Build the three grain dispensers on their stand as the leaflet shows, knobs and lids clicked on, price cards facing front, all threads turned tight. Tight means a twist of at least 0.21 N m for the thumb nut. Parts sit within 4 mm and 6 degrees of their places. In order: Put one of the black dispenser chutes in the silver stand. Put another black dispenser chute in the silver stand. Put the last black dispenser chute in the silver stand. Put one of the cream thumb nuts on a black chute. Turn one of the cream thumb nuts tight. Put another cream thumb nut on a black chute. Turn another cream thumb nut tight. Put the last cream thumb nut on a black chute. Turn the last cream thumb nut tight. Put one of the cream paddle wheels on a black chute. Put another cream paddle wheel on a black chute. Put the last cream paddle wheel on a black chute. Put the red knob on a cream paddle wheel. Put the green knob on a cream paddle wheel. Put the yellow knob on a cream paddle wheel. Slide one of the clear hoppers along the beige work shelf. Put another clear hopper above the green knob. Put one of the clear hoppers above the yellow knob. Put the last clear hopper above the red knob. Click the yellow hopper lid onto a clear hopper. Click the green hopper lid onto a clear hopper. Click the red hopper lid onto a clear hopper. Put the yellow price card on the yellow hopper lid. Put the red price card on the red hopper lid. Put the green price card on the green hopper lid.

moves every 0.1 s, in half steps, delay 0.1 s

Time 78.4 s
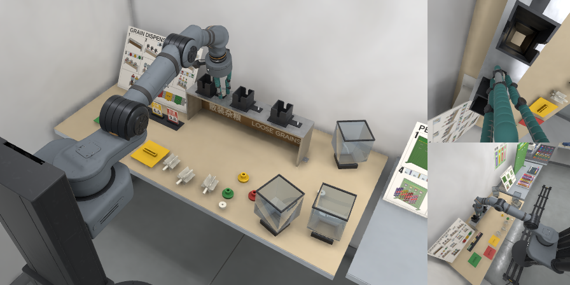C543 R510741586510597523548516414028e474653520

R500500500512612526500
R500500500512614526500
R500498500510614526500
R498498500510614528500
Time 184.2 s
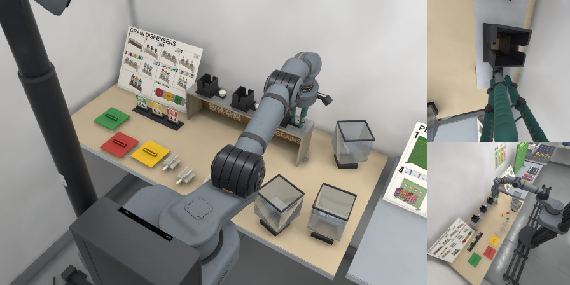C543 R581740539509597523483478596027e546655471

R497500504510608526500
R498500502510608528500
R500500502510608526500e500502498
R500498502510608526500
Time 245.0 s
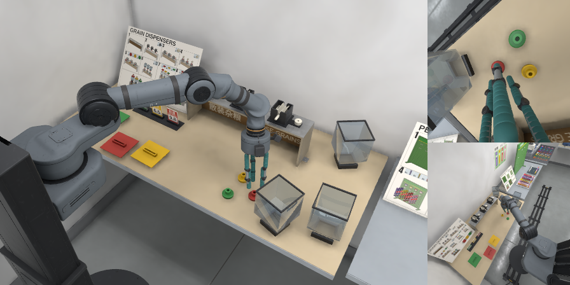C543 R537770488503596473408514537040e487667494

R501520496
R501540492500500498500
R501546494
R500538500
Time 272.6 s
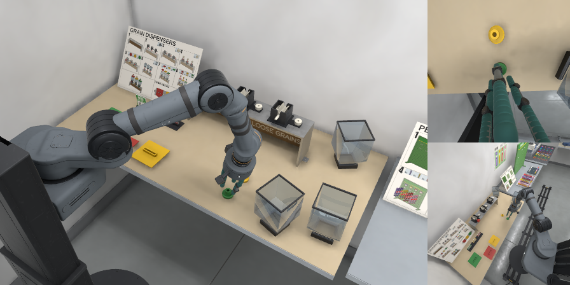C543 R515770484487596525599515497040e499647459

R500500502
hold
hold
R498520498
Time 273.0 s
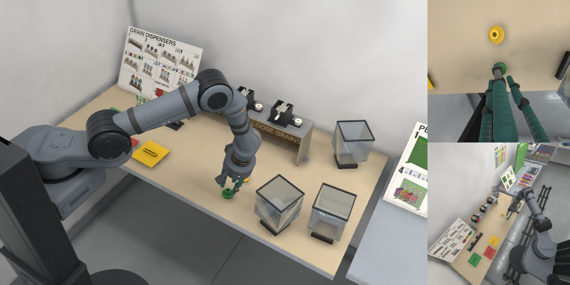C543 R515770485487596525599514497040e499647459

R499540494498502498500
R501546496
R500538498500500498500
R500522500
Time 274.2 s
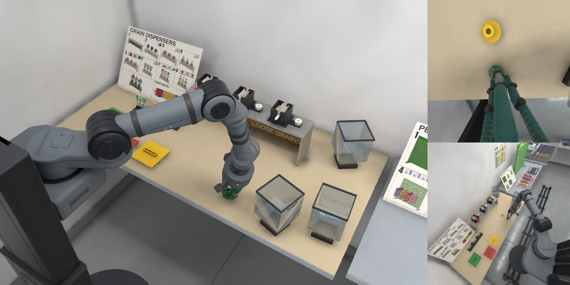C543 R515780484488596524599513496026e500655460

hold
hold
hold
hold
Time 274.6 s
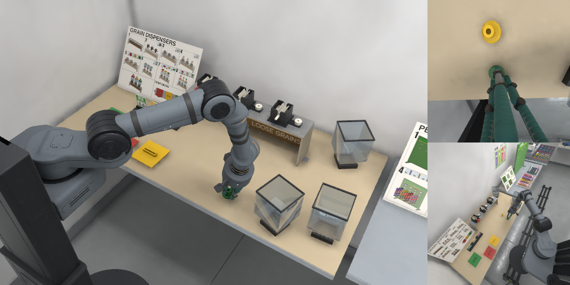C543 R515780484488596524599513496025e500655460

R501488496487500494500
R501476494473500488500
R498478498472500486500
R498490498473498488500
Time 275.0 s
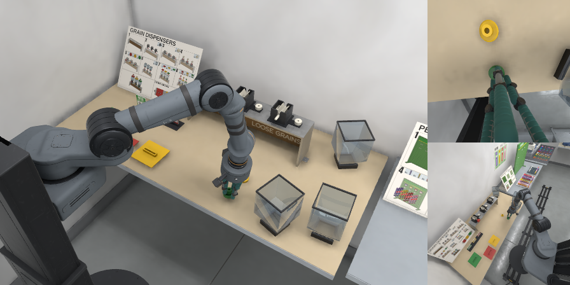C543 R515777483494599514600507495024e499650465

R501496496475498488500
R501496496475500488500
R498494498475500488500
R500494498474500486500
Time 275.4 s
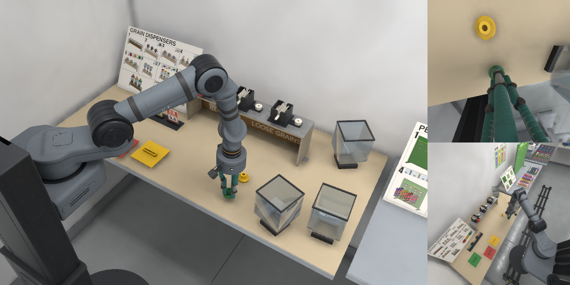C543 R515776482502600497600498495024e495646476

R505494497472500484500
R506492499470500481500
R504492499468500481500
R502494498461500478500
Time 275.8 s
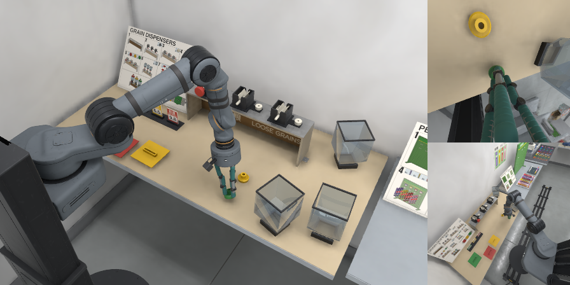C543 R515774482514596474599485497024e488648491

R498498498450500472500
R498500500442498467500
R498500502439498465500
R498500502441498465500
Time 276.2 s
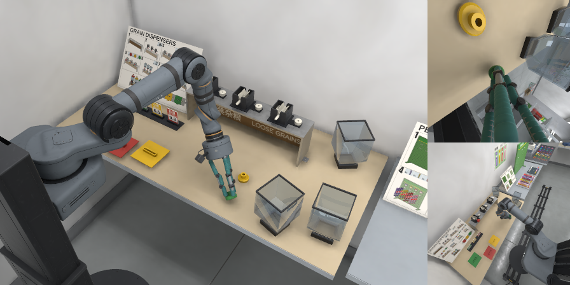C543 R514774481529578444595468506024e480658507

R496500501442496467500
R494508501452496473500
R492520501467498479500
R494518499480498487500
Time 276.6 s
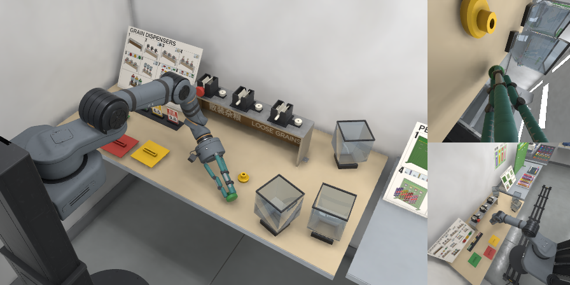C543 R513776481542543420587455521024e467688519

R496510497
hold
hold
hold
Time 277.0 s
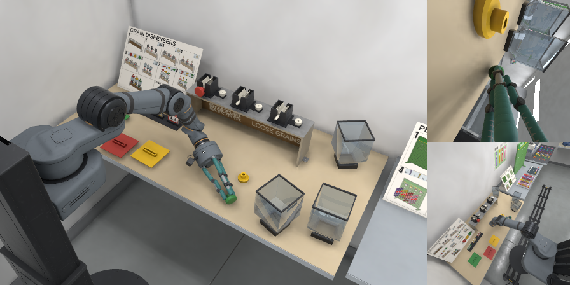C543 R513778481545537418584453525024e462699518

R500504502
R498510502
hold
hold
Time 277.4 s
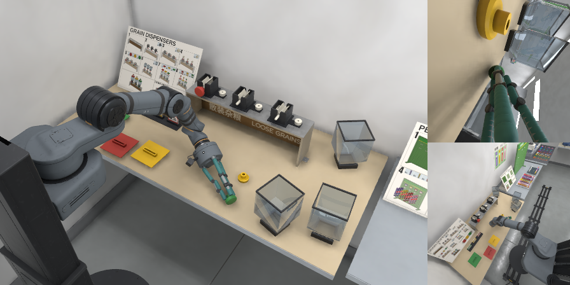C543 R513778481545536418584453525024e461701518

R500504500502502502500
hold
hold
hold
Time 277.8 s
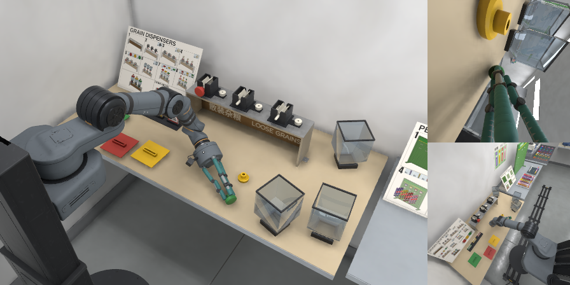C543 R513778481544536418585453525024e461701518

R500502500502500502516
hold
hold
hold
hold
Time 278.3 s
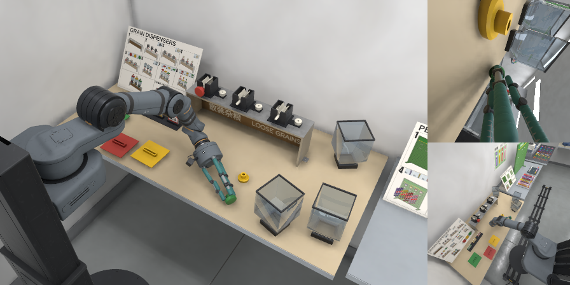C543 R513779481544537418585453525036e461701518

hold
hold
hold
hold
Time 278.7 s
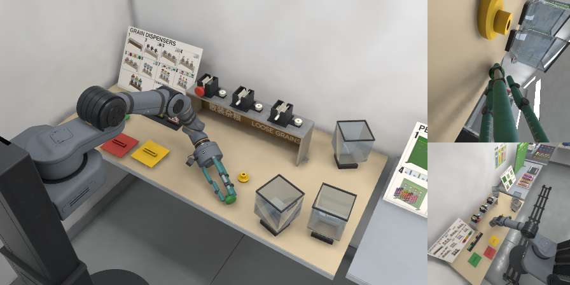C543 R513779481544537418585453524040e461701518

hold
R491488517504500501500
R485480530510500503500
R488478525522500513500e525402512
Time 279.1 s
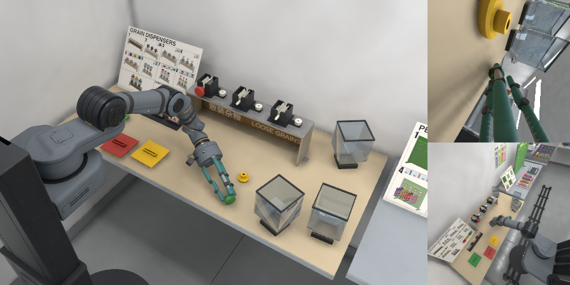C543 R512778483544538419585453524040e461699519

R497482508537500522500
R503486492548502527500
R504490484556504533500
R504492484560504533500
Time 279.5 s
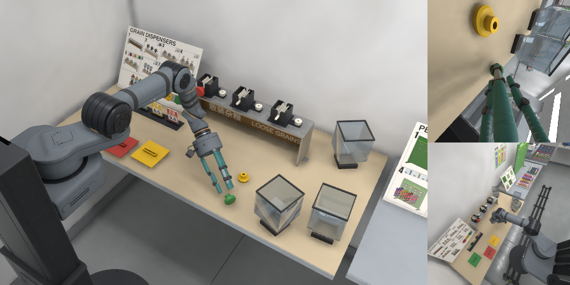C543 R511774486538563432591460514040e469673518

R507494483560504533500
R507498481559504535500
R507498481559504535500
R508498487547502527500
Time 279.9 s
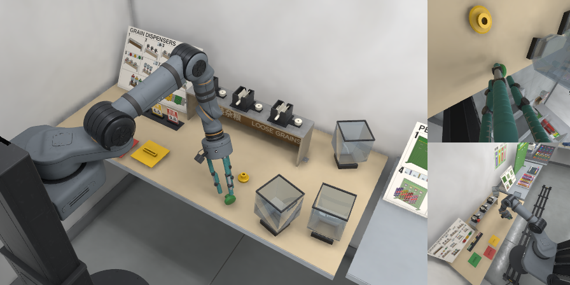C543 R512772482518593467598481499040e484648495

R507498493532500517500
R502500498524500514500
R503498496521502511500
R505498493521502511500
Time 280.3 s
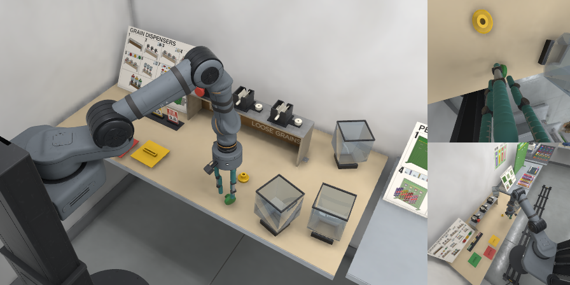C543 R513772480504600493600496495040e493642478

R505498491524500514500
R505498493534500517500
R507496497532500515500e517520414
R506496499519500507500
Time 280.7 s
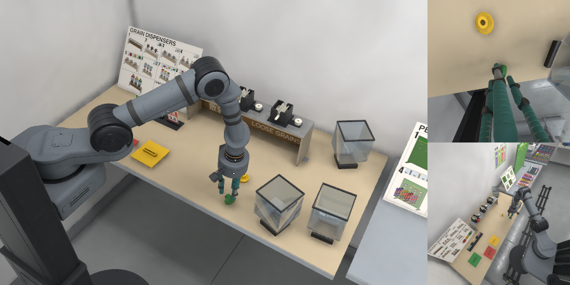C543 R514771478494599511600507495040e497643465

R500498500508500503500
hold
hold
hold
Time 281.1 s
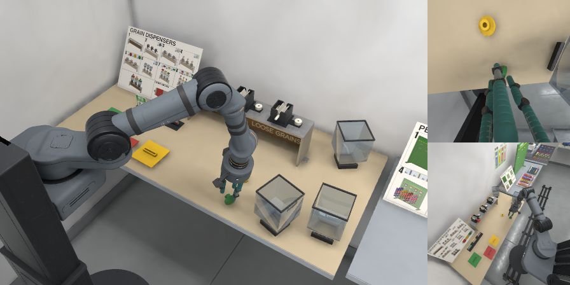C543 R514771478491598519599510496040e498645458

hold
hold
R498520498
R499538496502498500500
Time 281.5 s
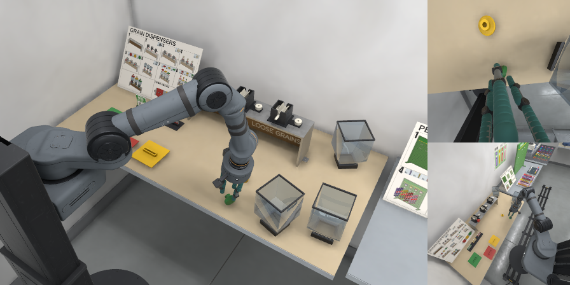C543 R514771478491598519599510495040e498645458

R499544496
R500538498
R500522500
hold
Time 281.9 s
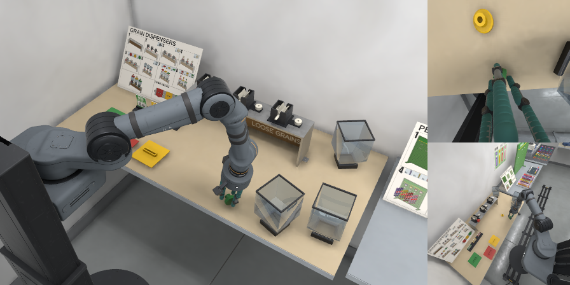C543 R514780477490598520599511497040e500653457

hold
R500500500500500500460
R500500500
hold
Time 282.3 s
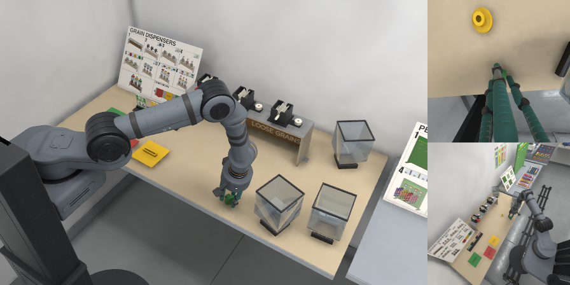C543 R514780477490598520599511496040e500653457

hold
hold
hold
hold
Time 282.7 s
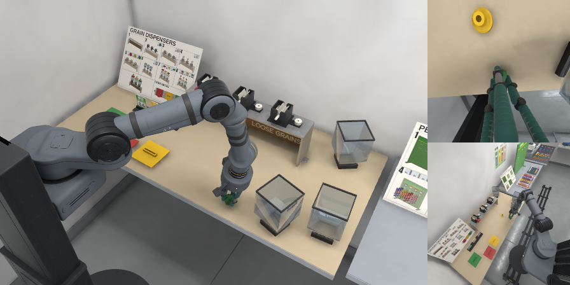C543 R514780477490598520599511497026e500653457

hold
hold
hold
R501476508498502500500
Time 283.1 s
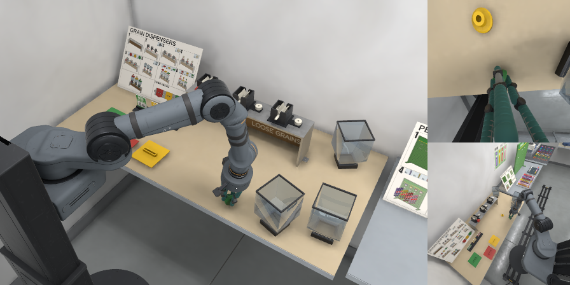C543 R514780477490598520599511497026e500653457

R499454520498506500500
R493452545498514500500
R489460571498524500500
R488462591496530499500
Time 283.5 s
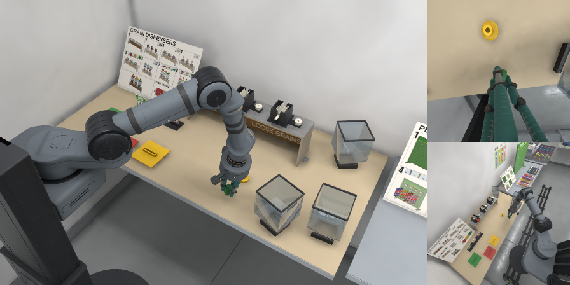C543 R514772484493598519599510488025e498646461

R487458601496534499500
R487456603496536499500
R487456601496536499500
R487456603496536499500
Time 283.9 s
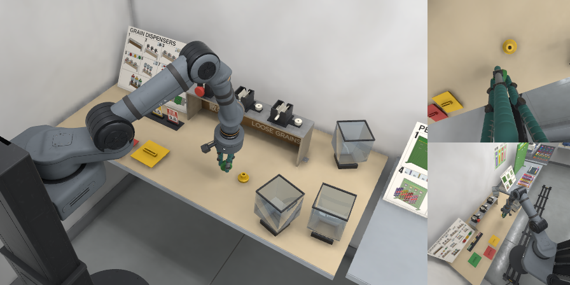C543 R511762506498598518592509463025e490638479

R488456605496536499500
R486456605496536501500
R489456601496536499500
R490460594496534499500
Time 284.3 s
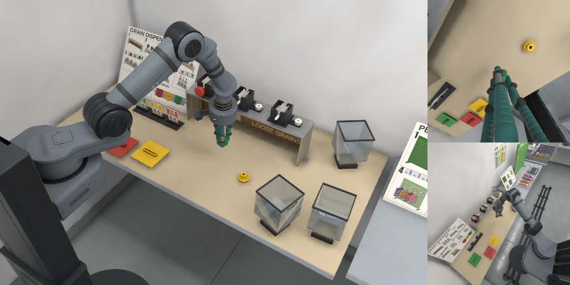C543 R508752530502599515579508439025e479632496

R490466581498530500500
R495480548500518500500
R500494516500506500500
hold
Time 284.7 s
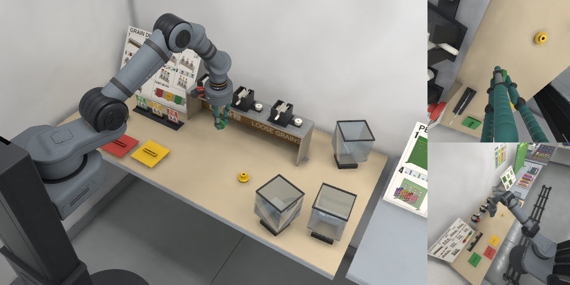C543 R507746544505599513567507426025e472632506

R500500498
B500499500
B500492500
B500481500
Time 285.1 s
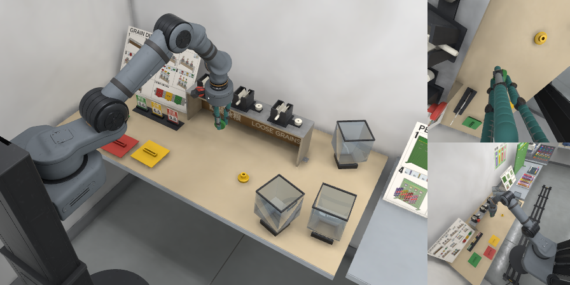C543 R507746544504599513567507426025e472632506

B500468500
B500456499
B500447499
B500441500
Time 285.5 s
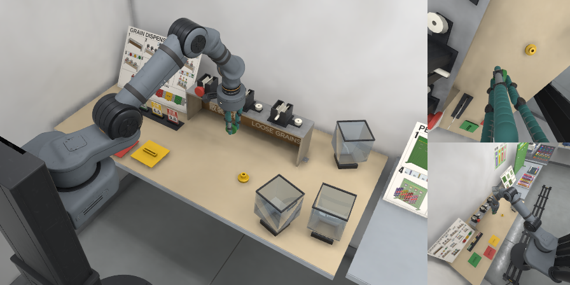C543 R520746535505599513567507426025e482632499

B500439500
B500439500
B500443499
B500450499
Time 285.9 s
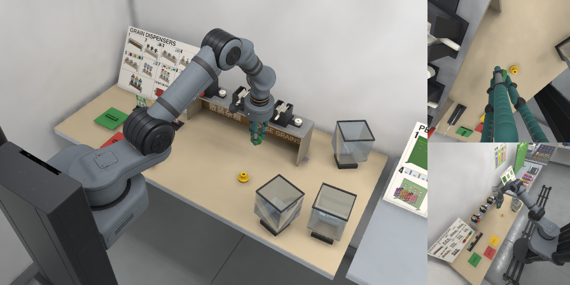C543 R543746520504599513567507426025e505632485

B500459500
B500471500
B500484500
hold
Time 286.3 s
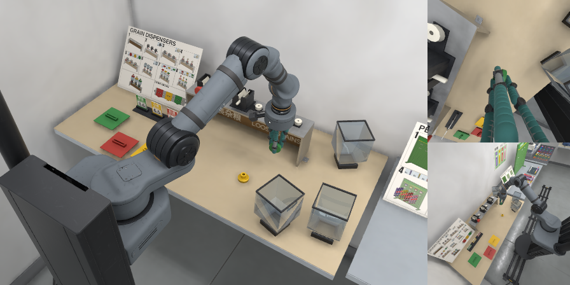C543 R557747510504599514567508426025e521632474

hold
hold
hold
hold
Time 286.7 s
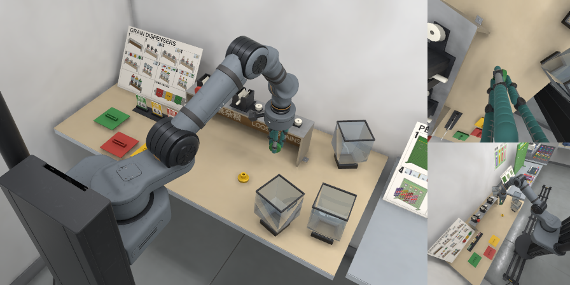C543 R556746511505599513567507426025e521632474

hold
hold
hold
R498488528500510500500
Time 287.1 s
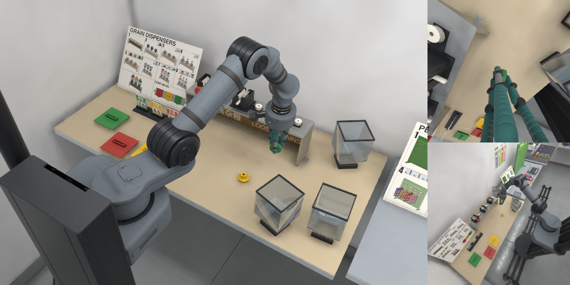C543 R557746511504599513567507426025e521632474

R494476556498520500500
R491468573496524501500
R490468579496526499500
R494472570498524500500
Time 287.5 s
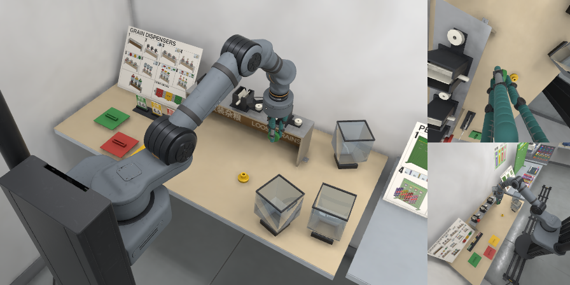C543 R556741523505599511555506417025e518634479

R496478554500518500500
R498486530500510500500
hold
R500500502
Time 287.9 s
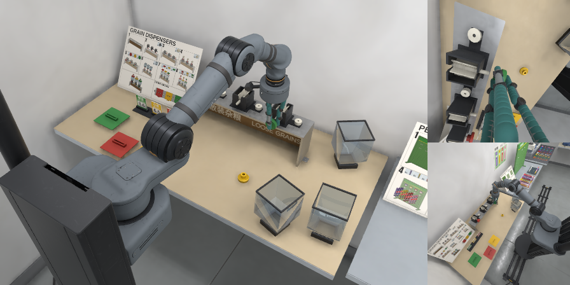C543 R555737533506599509545505411025e514638486

R500500500502500500500
hold
hold
hold
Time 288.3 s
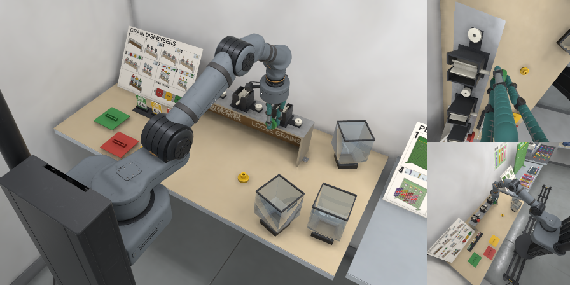C543 R555737533506599510545506411025e514638486

hold
hold
R500500502
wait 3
R502502502498500500500
R505502507
R507502509
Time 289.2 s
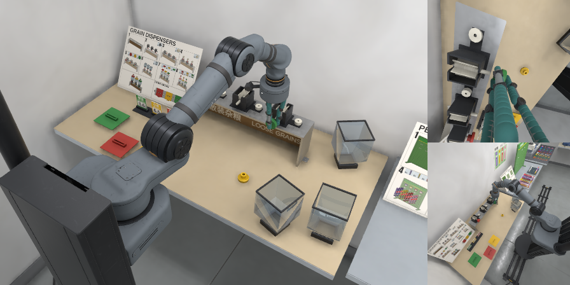C543 R555737533506599509545505411025e514639487

R508500511
R508500511
R507500509
R503500507
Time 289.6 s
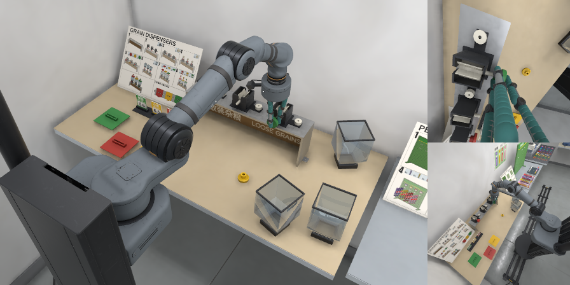C543 R556737535506599509545505411025e515643488

hold
hold
hold
R501500504
R501498504
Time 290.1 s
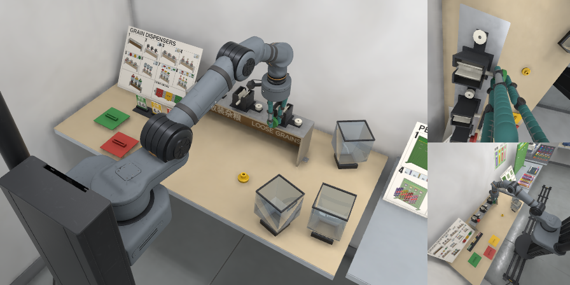C543 R556737535506599508545505411025e515643488

R501498504500498500500
hold
R504500503
hold
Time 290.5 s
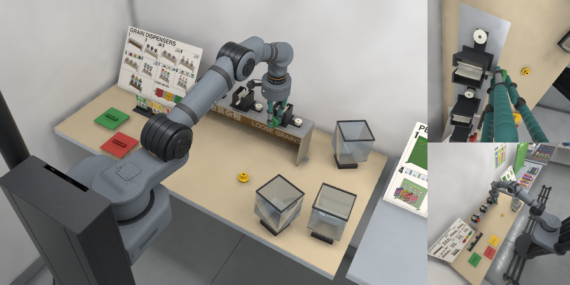C543 R556737535506600508546505411025e515644488

R504500503
hold
R503502505
R501502504
hold
R499500506
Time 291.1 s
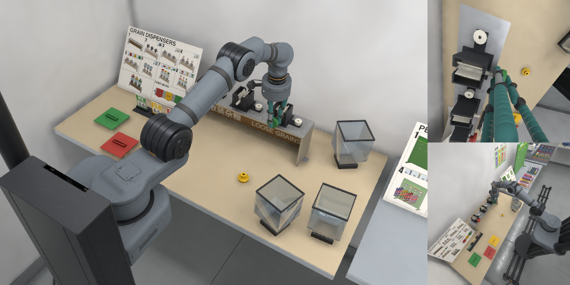C543 R556737535506599508545505411025e515644488

hold
R501500504
R504500503
hold
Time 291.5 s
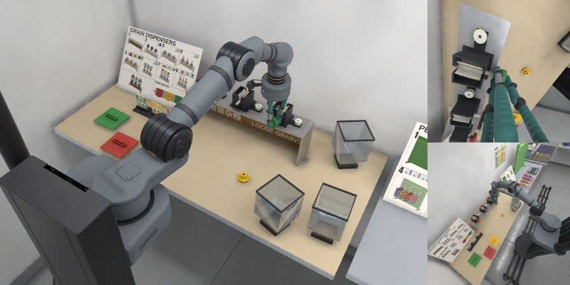C543 R556737535506600508546505411025e515644488

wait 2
R501500506
R499500506
R499498506
R501496504
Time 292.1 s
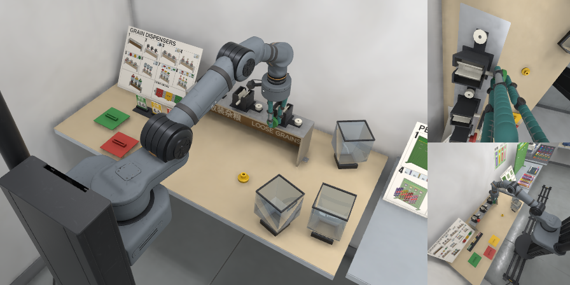C543 R556737535506600508545505411025e515644488

R504496503
R506498501
R506500501
R506502503
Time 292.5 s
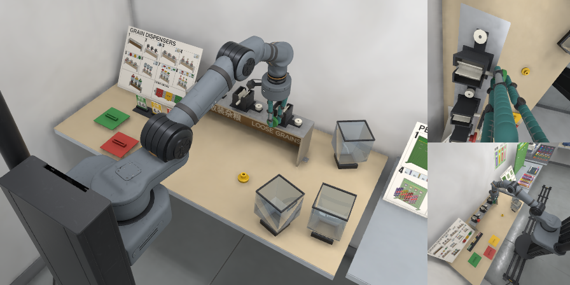C543 R556737535506600508546505411025e515643488

R504504503
R504504503
R501502504
R499502506
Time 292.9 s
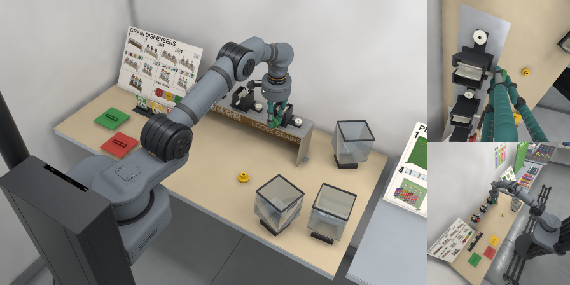C543 R556737535506599508546505411025e515644488

hold
R499500506
hold
R503498505
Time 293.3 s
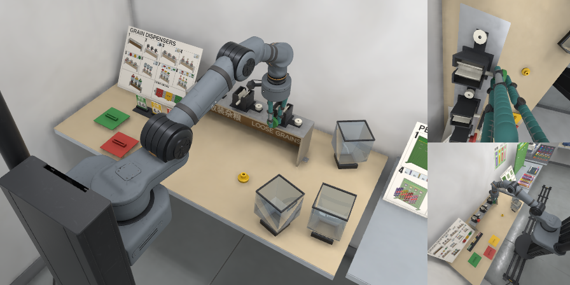C543 R556737535506599508545505411025e515644488

hold
R504500503
hold
hold
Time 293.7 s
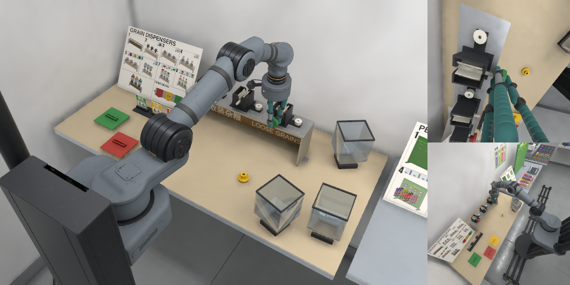C543 R556737535506600508546505411025e515644488

R495498493502500498500
R489498482
R489498482502502498500
hold
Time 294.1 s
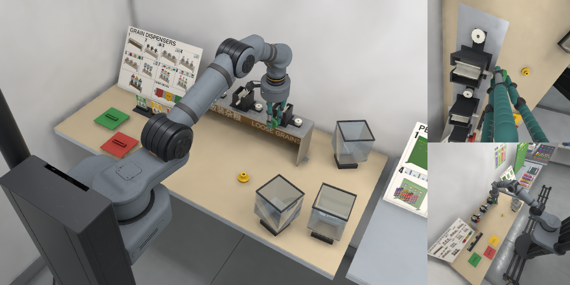C543 R555737534507599509546505411025e514639487

hold
hold
hold
hold
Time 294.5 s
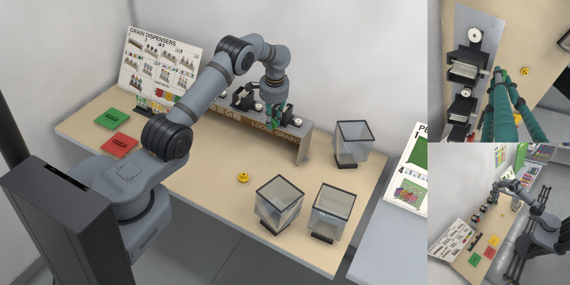C543 R555737533507599510545506411025e514638486

hold
hold
R502500502498500502500
R505500507497498504500
